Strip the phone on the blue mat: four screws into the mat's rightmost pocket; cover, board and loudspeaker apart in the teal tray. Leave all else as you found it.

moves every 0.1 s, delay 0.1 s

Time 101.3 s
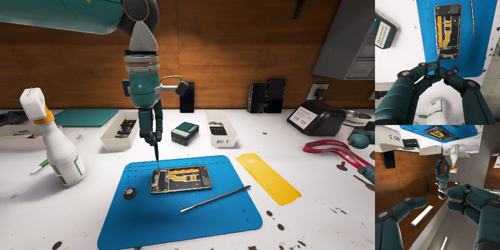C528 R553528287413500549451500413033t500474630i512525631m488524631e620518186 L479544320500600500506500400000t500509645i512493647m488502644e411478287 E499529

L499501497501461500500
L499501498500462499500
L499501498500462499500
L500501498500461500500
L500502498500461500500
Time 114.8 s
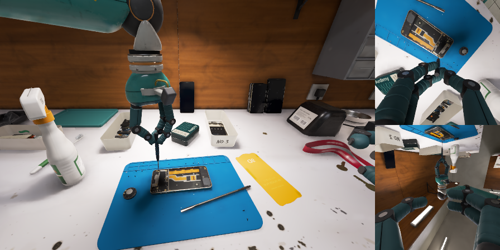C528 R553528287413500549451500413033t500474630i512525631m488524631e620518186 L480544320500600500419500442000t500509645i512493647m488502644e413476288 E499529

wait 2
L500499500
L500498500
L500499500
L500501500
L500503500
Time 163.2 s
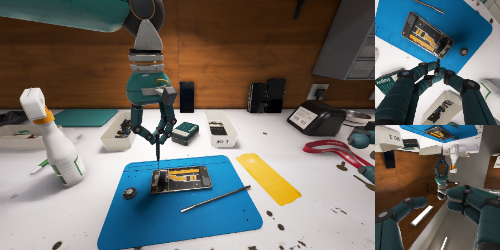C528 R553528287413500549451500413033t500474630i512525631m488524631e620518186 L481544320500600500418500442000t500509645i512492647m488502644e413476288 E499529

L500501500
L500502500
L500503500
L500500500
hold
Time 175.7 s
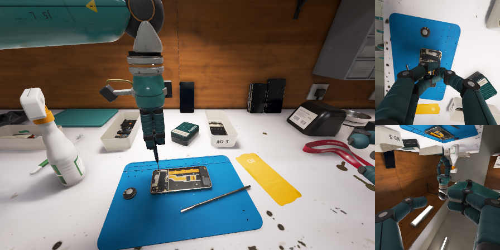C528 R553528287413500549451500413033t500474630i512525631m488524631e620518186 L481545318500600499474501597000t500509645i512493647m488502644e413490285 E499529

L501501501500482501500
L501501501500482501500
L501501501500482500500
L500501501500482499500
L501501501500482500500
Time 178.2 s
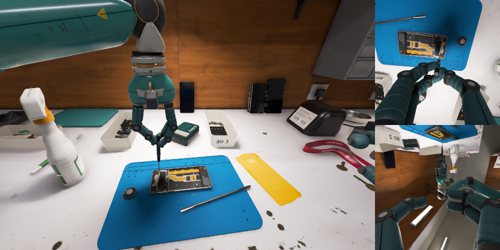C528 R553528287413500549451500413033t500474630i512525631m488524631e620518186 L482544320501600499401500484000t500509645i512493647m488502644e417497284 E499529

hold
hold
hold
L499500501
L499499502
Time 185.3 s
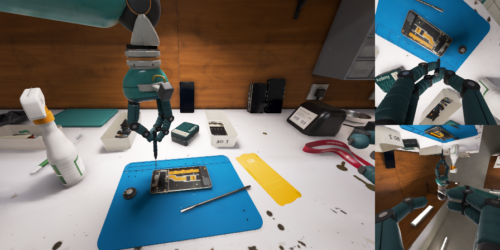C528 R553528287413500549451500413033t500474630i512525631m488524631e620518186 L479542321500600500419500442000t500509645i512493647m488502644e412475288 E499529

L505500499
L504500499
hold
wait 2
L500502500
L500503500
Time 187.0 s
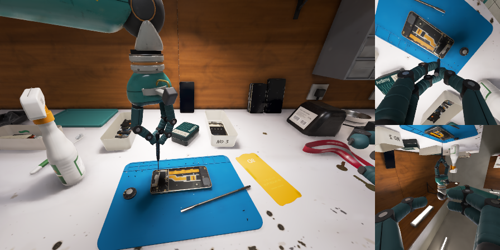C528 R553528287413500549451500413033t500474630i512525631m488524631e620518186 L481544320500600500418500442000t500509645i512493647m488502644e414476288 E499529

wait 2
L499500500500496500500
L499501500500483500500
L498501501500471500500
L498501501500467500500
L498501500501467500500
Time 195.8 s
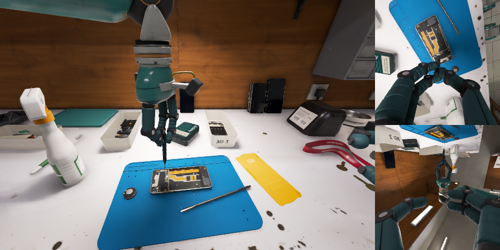C528 R553528287413500549451500413033t500474630i512525631m488524631e620518186 L485541315500600500452500412000t500509645i512493647m488502644e415475289 E499529

L502503499500533500500
L500505500
L500504500
L500501500500500500500
hold
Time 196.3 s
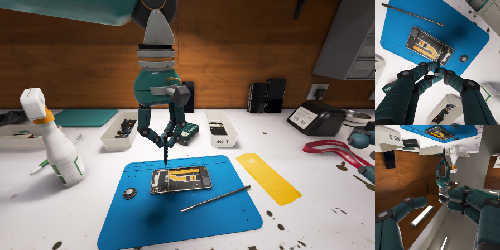C528 R553528287413500549451500413033t500474630i512525631m488524631e620518186 L487542315500600500416500446000t500509645i512493647m488502644e416475289 E499529

hold
L500501500
L500502499
L499503499
L499502499
L499502499
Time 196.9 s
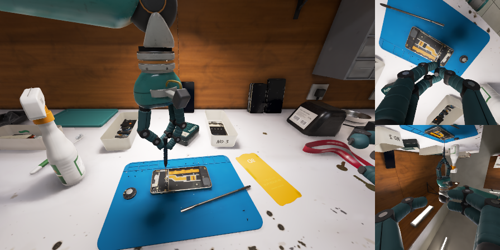C528 R553528287413500549451500413033t500474630i512525631m488524631e620518186 L486543314500600500416500446000t500509645i512493647m488502644e416476289 E499529

L500502500
L500502500
L500502500
L500502500
L500502500
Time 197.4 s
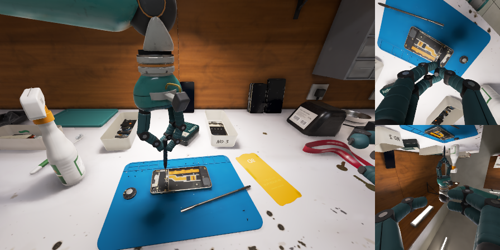C528 R553528287413500549451500413033t500474630i512525631m488524631e620518186 L486544314500600500416500446000t500509645i512493647m488502644e416476289 E499529

L500503500
L500500500
hold
hold
hold
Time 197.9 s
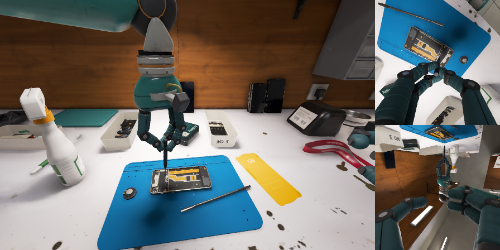C528 R553528287413500549451500413033t500474630i512525631m488524631e620518186 L486545314500600500416500446000t500509645i512493647m488502644e416476289 E499529

hold
hold
hold
hold
hold
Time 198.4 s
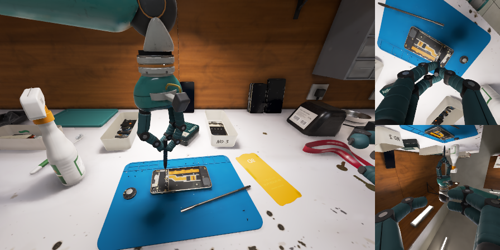C528 R553528287413500549451500413033t500474630i512525631m488524631e620518186 L486544314500600500416500446000t500509645i512493647m488502644e416476289 E499529

hold
hold
hold
hold
L500496500
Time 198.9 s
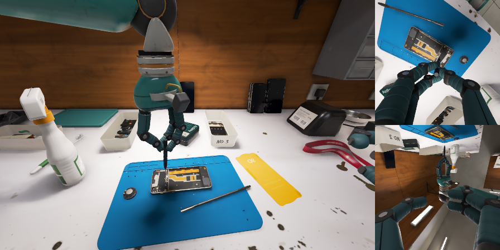C528 R553528287413500549451500413033t500474630i512525631m488524631e620518186 L486545314500600500416500446000t500509645i512493647m488502644e416476289 E499529

L500493500
L500494500
hold
hold
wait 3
L500502500
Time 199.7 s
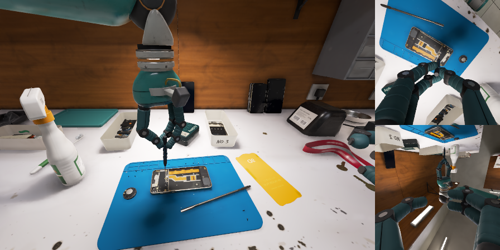C528 R553528287413500549451500413033t500474630i512525631m488524631e620518186 L486543314500600500416500446000t500509645i512493647m488502644e416475289 E499529

L500504500
L500504500
L500503501
L500502501
L500502500
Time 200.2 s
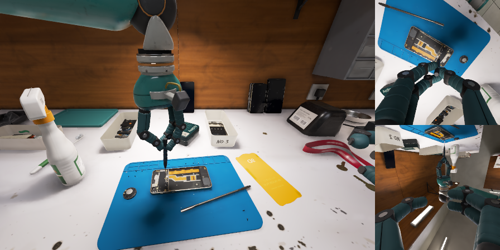C528 R553528287413500549451500413033t500474630i512525631m488524631e620518186 L486544314500600500416500446000t500509645i512493647m488502644e416476289 E499529

L500502500
L500502500
L500500500
hold
hold
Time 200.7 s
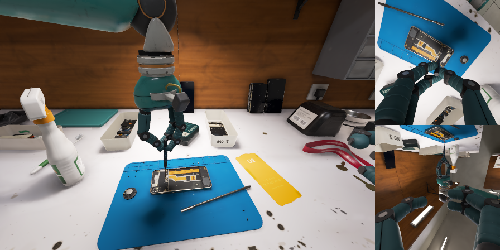C528 R553528287413500549451500413033t500474630i512525631m488524631e620518186 L486544314500600500416500446000t500509645i512493647m488502644e416476289 E499529

hold
hold
hold
hold
hold
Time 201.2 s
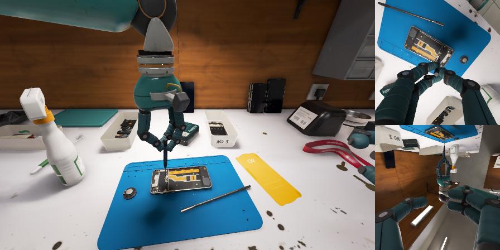C528 R553528287413500549451500413033t500474630i512525631m488524631e620518186 L486544314500600500416500446000t500509645i512493647m488502644e416476289 E499529

hold
hold
hold
hold
hold
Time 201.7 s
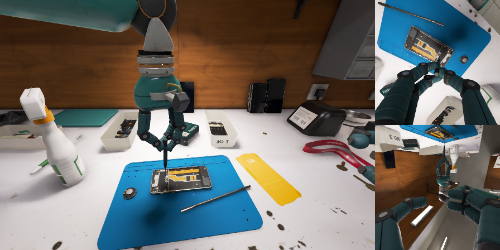C528 R553528287413500549451500413033t500474630i512525631m488524631e620518186 L486544314500600500416500446000t500509645i512493647m488502644e416476289 E499529

L500496500
L500493500
hold
hold
hold
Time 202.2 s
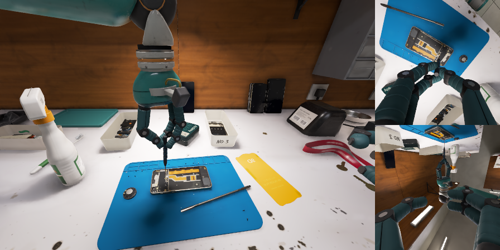C528 R553528287413500549451500413033t500474630i512525631m488524631e620518186 L486543315500600500416500446000t500509645i512493647m488502644e416475289 E499529

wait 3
L500501499
L501503499
L500504500
L500503500
L500502500
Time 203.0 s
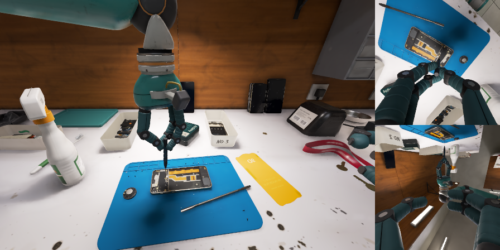C528 R553528287413500549451500413033t500474630i512525631m488524631e620518186 L486544314500600500416500446000t500509645i512493647m488502644e416476289 E499529

L500502500
L500502500
L500502500
L500500500
Li500519490
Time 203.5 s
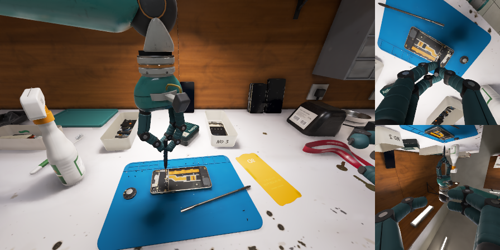C528 R553528287413500549451500413033t500474630i512525631m488524631e620518186 L486545314500600500416500446000t500509645i512493647m488502644e416476289 E499529

hold
hold
hold
hold
hold
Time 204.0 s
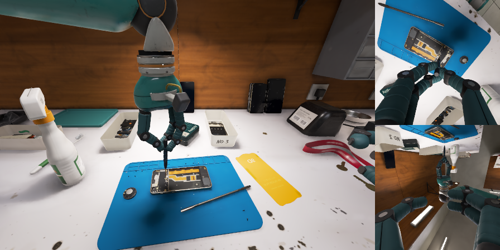C528 R553528287413500549451500413033t500474630i512525631m488524631e620518186 L486544314500600500416500446000t500509645i512493647m488502644e416476289 E499529

hold
hold
hold
hold
hold
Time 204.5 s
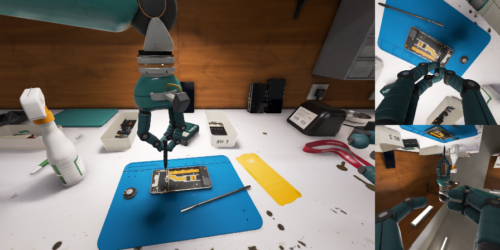C528 R553528287413500549451500413033t500474630i512525631m488524631e620518186 L486544314500600500416500446000t500509645i512493647m488502644e416476289 E499529

hold
hold
L500499500
L500498501
L500499501
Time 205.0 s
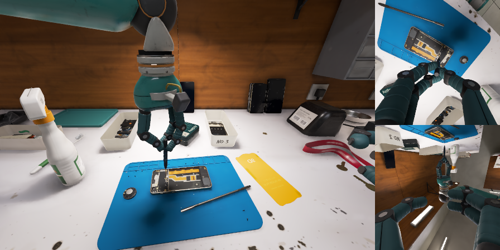C528 R553528287413500549451500413033t500474630i512525631m488524631e620518186 L486544314500600500416500446000t500509645i512493647m488502644e416476289 E499529

L500501500
L500502500
L500502500
L500503500
L500500500
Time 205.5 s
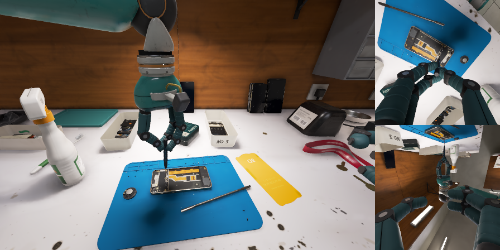C528 R553528287413500549451500413033t500474630i512525631m488524631e620518186 L486545315500600500416500446000t500509645i512493647m488502644e416476289 E499529

hold
hold
hold
hold
hold
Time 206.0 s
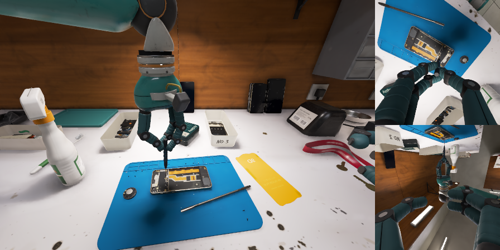C528 R553528287413500549451500413033t500474630i512525631m488524631e620518186 L486544315500600500416500446000t500509645i512493647m488502644e416476289 E499529

hold
hold
hold
hold
hold
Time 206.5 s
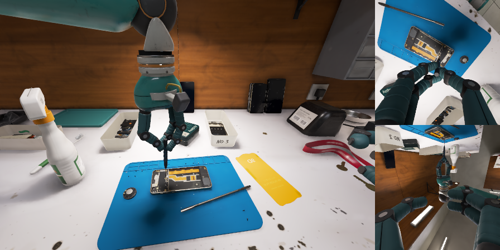C528 R553528287413500549451500413033t500474630i512525631m488524631e620518186 L486544315500600500416500446000t500509645i512493647m488502644e416476289 E499529

hold
hold
hold
hold
L500499499
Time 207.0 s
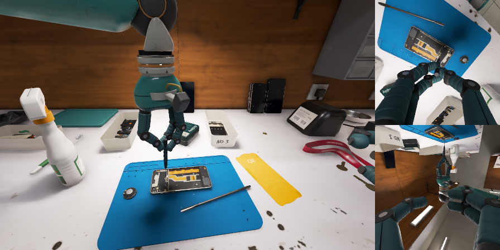C528 R553528287413500549451500413033t500474630i512525631m488524631e620518186 L486544315500600500416500446000t500509645i512493647m488502644e416476289 E499529

hold
hold
L500501501
L500502501
L500503500
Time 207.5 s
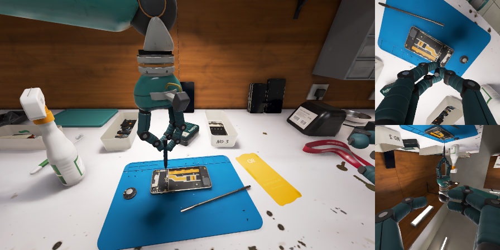C528 R553528287413500549451500413033t500474630i512525631m488524631e620518186 L486544314500600500416500446000t500509645i512493647m488502644e416476289 E499529

L500500500
hold
hold
hold
hold
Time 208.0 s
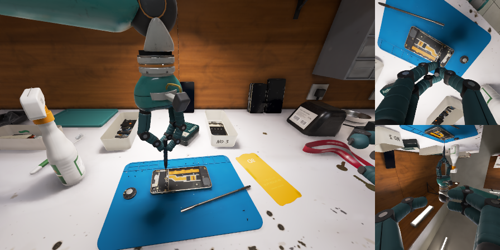C528 R553528287413500549451500413033t500474630i512525631m488524631e620518186 L486544315500600500416500446000t500509645i512493647m488502644e416476289 E499529

hold
hold
hold
hold
hold
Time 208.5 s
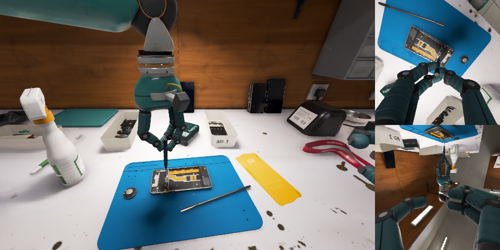C528 R553528287413500549451500413033t500474630i512525631m488524631e620518186 L486544315500600500416500446000t500509645i512493647m488502644e416476289 E499529

hold
hold
hold
L500500499i500518491
L500497499
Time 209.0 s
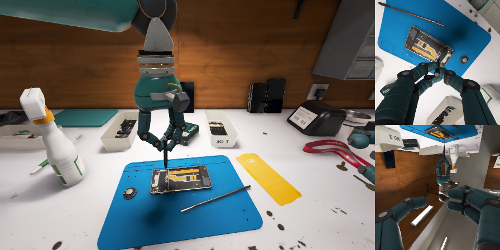C528 R553528287413500549451500413033t500474630i512525631m488524631e620518186 L486544314500600500416500446000t500509645i512493647m488502644e416476289 E499529

L500494500
L500494501
hold
hold
hold
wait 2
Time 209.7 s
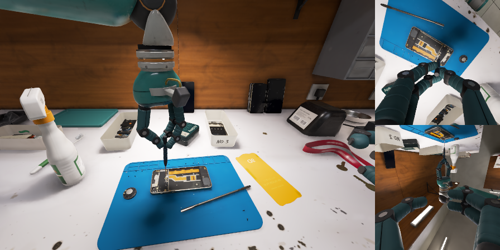C528 R553528287413500549451500413033t500474630i512525631m488524631e620518186 L486543314500600500416500446000t500509645i512493647m488502644e416475289 E499529

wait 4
L500501500
L500503500
L499504500
L499504500
L500503500
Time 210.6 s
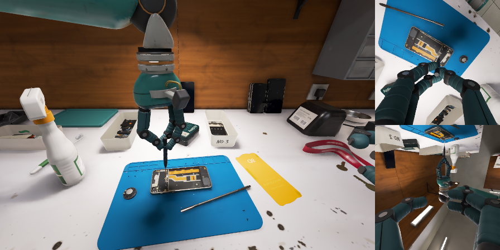C528 R553528287413500549451500413033t500474630i512525631m488524631e620518186 L486544314500600500416500446000t500509645i512493647m488502644e416476289 E499529

hold
L500502500
L500502500
L500500500
hold
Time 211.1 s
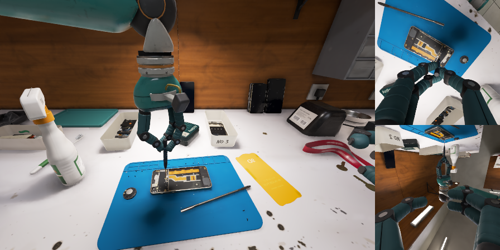C528 R553528287413500549451500413033t500474630i512525631m488524631e620518186 L486545314500600500416500446000t500509645i512493647m488502644e416476289 E499529

hold
hold
hold
hold
hold
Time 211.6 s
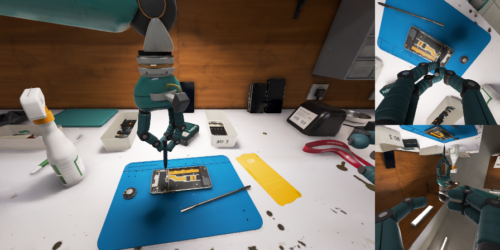C528 R553528287413500549451500413033t500474630i512525631m488524631e620518186 L486545314500600500416500446000t500509645i512493647m488502644e416476289 E499529

L500501500
hold
L499502500500490500500
L498503501500475500500
L498502501500467500500
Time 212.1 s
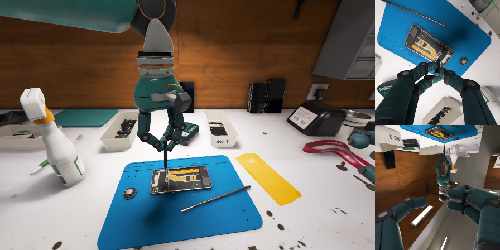C528 R553528287413500549451500413033t500474630i512525631m488524631e620518186 L486545315500600500422500437000t500509645i512493647m488502644e416476289 E499529

L498502500500465500500
L497503499500465500500
L497502499500464500500
L497502499500464500500t500488495i500517492
L497503499500465500500
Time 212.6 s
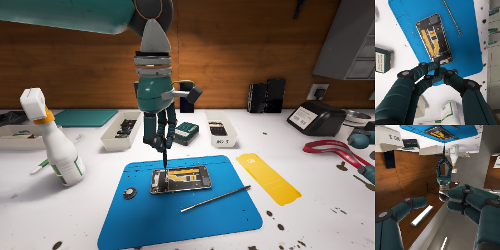C528 R553528287413500549451500413033t500474630i512525631m488524631e620518186 L485545315500600500476500403000t500509645i512493647m488502644e415478288 E499529

L497502499500465500500
L497502498500464500500
L498503498500464500500
L499503498500465500500
L500502497500465501500
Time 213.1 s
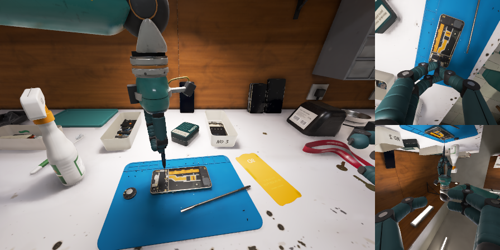C528 R553528287413500549451500413033t500474630i512525631m488524631e620518186 L484545314501600501540500408000t500509645i512493647m488502644e413480288 E499529

L500502498499464501500
L499503497500464500500
L499503497500465500500
L499502498500475500500
hold
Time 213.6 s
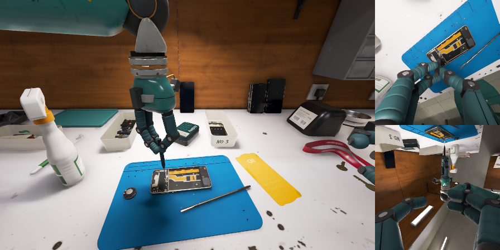C528 R553528287413500549451500413033t500474630i512525631m488524631e620518186 L484545313500600500587500450000t500509645i512493647m488502644e413482287 E499529

hold
hold
L500503500499499500500
L500502499499489500500
L500502497500476500500
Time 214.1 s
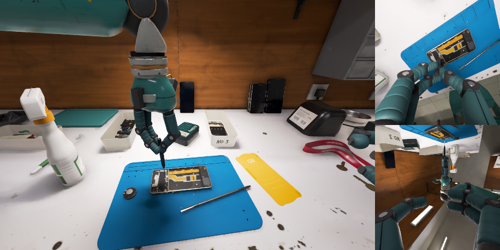C528 R553528287413500549451500413033t500474630i512525631m488524631e620518186 L484545313500600500590500456000t500509645i512493647m488502644e413482287 E499529

L500502497500467500500
L500502497500465500500
L501502498500465500500
L501501498500464500500
L501501499499464500500
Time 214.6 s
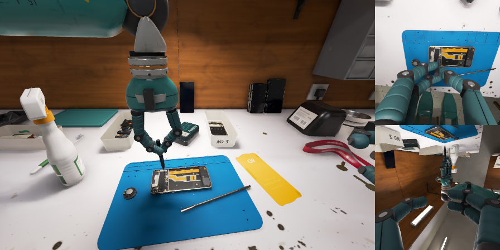C528 R553528287413500549451500413033t500474630i512525631m488524631e620518186 L484545312501600501599499515000t500509645i512493647m488502644e413484286 E499529

L502502499499465500500
L502502498500465500500
L502502498500465500500
L502501498500465500500
L502501499500465500500
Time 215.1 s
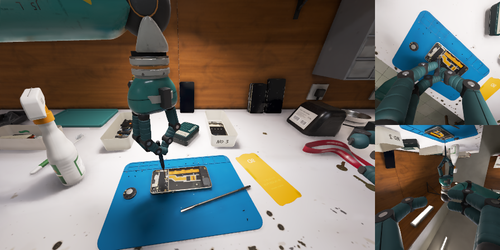C528 R553528287413500549451500413033t500474630i512525631m488524631e620518186 L485545311501600500569499572000t500509645i512493647m488502644e413487286 E499529

L503502500500465500500
L503502500500465500500
L502501500500465500500
L502502500500465500500
L502502501500465500500
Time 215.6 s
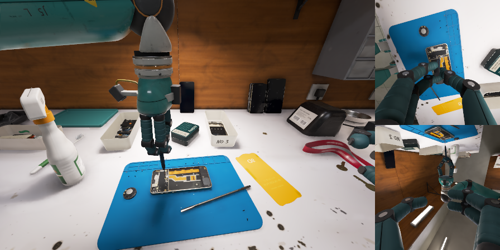C528 R553528287413500549451500413033t500474630i512525631m488524631e620518186 L486545311501600501510499599000t500509645i512493647m488502644e415490285 E499529

L502501501500465500500
L501502501500465500500
L501502502500465500500
L501501502500465500500
L501501502500465500500
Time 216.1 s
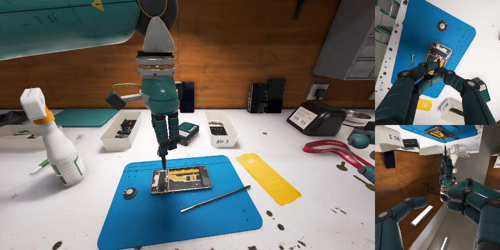C528 R553528287413500549451500413033t500474630i512525631m488524631e620518186 L487544312500600501448500585000t500509645i512493647m488502644e417494285 E499529

L500502502500465499500
L500502502500465499500
L500501502500465500500
L500501502500465500500
L499502502500465500500
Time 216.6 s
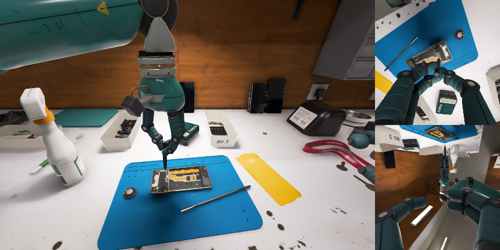C528 R553528287413500549451500413033t500474630i512525631m488524631e620518186 L487544313501600501407500536000t500509645i512493647m488502644e418498284 E499529

L499502502500465500500
L499501501500475500500
hold
L500502500500498500500
hold
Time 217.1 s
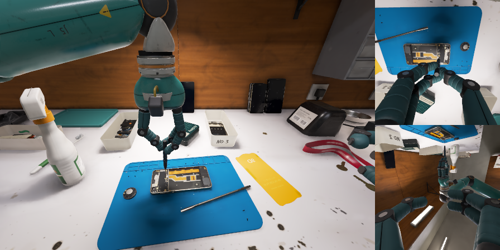C528 R553528287413500549451500413033t500474630i512525631m488524631e620518186 L487544314501600501400501494000t500509645i512493647m488502644e419501283 E499529

hold
L500497500
L500493500500504500500
L501493500500523500500
L501497498500544500500
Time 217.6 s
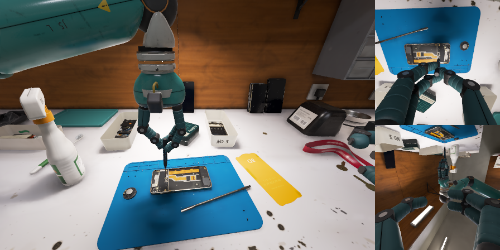C528 R553528287413500549451500413033t500474630i512525631m488524631e620518186 L487543314501600501400501500000t500509645i512493647m488502644e419500283 E499529

L501500497500554500500e493478507
L500500497499555500500
L499499497499555500500
L499500496500555500500
L499500497500556500500
